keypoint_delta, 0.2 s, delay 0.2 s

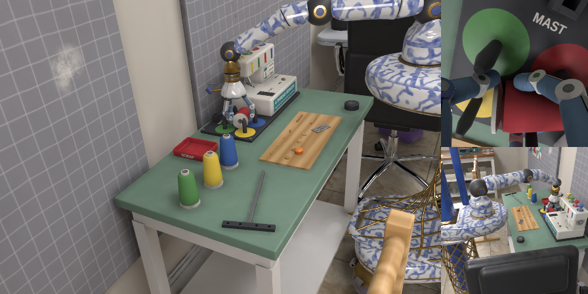R -11 688 1406, -2 100 -7, 62 7 78, 45, tips 0 -26 145, 11 2 143, -46 29 147. Base. Camera 1470, -5 50 87, 100 10 0

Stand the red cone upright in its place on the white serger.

R500496499510501512492499489t500516493i481502491m528477493 B500500500
